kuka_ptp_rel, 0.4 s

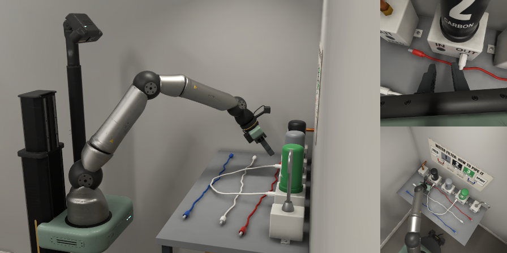R joints -28 30 10 82 -28 35 34, 638 362 88, 57 18 -80, 32 -95 2, 26. Torso joints 330. Base. Camera 779 -1253 593, -27 93 -25, 96 27 0

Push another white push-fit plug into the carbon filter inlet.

PTP_REL {A1 11.51, A2 1.93, A3 16.51, A4 0.38, A5 7.46, A6 -1.99, A7 -27.44}
